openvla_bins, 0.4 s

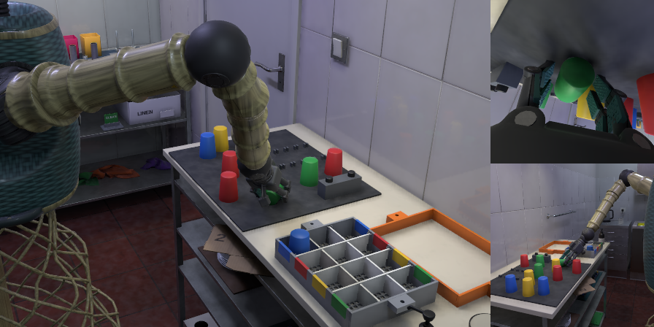R 79 76 1678, 24 35 90, -94 -16 31, 67. Base. Camera 841, 1 -90 -44

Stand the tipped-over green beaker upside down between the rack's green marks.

128 130 129 128 128 128 152 128 128 128
